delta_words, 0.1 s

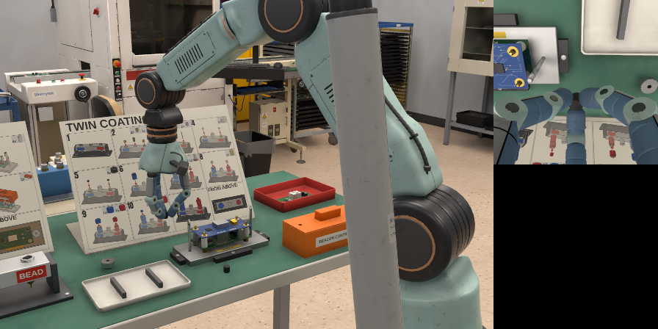R -168 422 1072, -1 100 0, -100 -1 -4, 8, tips 0 -12 147, 11 6 146, -10 6 146. Base. Camera 1394, 0 29 96, 100 0 0

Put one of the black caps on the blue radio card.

R right 55 away 7 tipright 1 close 8t500506497i493496496m508496496 B500500500
